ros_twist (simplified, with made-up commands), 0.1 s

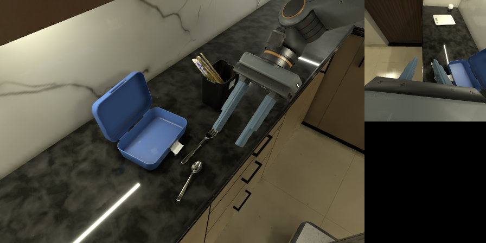R 560 245 1092, 7 72 -69, 99 -14 -5, 53. Camera 392 612 1531, 44 -54 -72, -77 -64 1

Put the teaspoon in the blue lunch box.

twist: {linear: {x: 0.123, y: 0.041, z: -0.207}, angular: {x: -0.14, y: -0.03, z: 0.32}}
gripper: {position: 0.036}
